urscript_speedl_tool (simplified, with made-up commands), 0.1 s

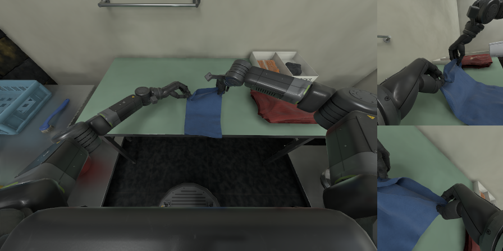R 161 466 516, 1 100 3, -3 -3 100, 0, tips 15 47 121, 20 58 126, 4 55 125, -13 50 122, -28 53 109. L -7 475 502, 78 63 1, -49 62 -61, 0, tips 16 -47 122, 21 -59 126, 4 -53 124, -13 -51 121, -27 -53 110. Base. Head 0 54. Camera 573, 0 84 55, 100 0 0

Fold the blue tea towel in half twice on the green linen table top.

right: speedl(in_tool([-0.008, 0.085, 0.031, 0.10, -0.01, -0.01]), a=5)
right: rq_move(255)
right: set_thumb([0.000, 0.000, 0.000])
right: set_index([0.000, 0.000, 0.000])
right: set_middle([0.000, 0.000, 0.000])
right: set_ring([0.000, 0.000, 0.000])
right: set_little([0.000, 0.000, 0.000])
left: speedl(in_tool([-0.057, -0.026, 0.023, 0.14, -0.03, -0.10]), a=5)
left: rq_move(255)
left: set_thumb([0.000, 0.000, 0.000])
left: set_index([0.000, 0.000, 0.000])
left: set_middle([0.000, 0.000, 0.000])
left: set_ring([0.000, 0.000, 0.000])
left: set_little([0.000, 0.000, 0.000])
set_base([0.000, 0.000, 0.00])
set_head([0.00, 0.00])
